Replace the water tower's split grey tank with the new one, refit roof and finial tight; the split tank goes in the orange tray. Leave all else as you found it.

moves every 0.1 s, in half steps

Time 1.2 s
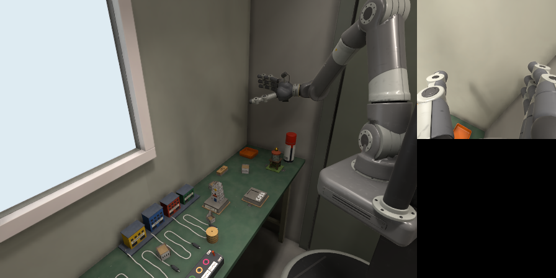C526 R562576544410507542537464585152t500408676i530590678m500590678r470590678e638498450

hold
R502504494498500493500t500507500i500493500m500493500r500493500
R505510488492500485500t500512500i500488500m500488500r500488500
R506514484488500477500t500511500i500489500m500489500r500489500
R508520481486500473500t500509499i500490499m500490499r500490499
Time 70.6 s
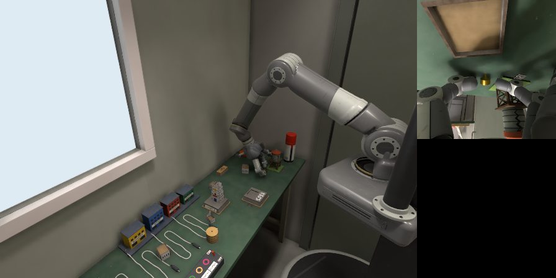C526 R570674507549587489529496595032t500471658i530625657m500526660r470622659e571539461

hold
hold
hold
R503500500
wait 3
Rt500506500m500495500r500503497
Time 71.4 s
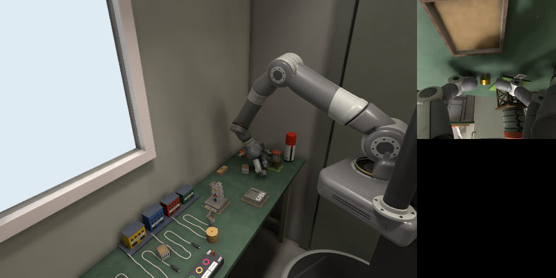C526 R570674507549587489529495595032t500471658i530625657m500526660r470622659e571539461

hold
Rm500495500
Rt500504500m500495500r500503497
Rm500495500
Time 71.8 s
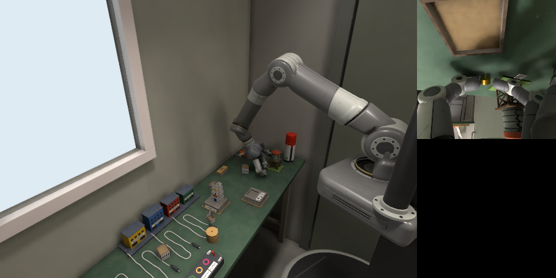C526 R570674507549587489529495596020t500477658i530625657m500521660r470621660e571539461

Rt500503499m500495500
Rt500503499m500495500
Rt500504500m500495500
Rt500499500m500499500
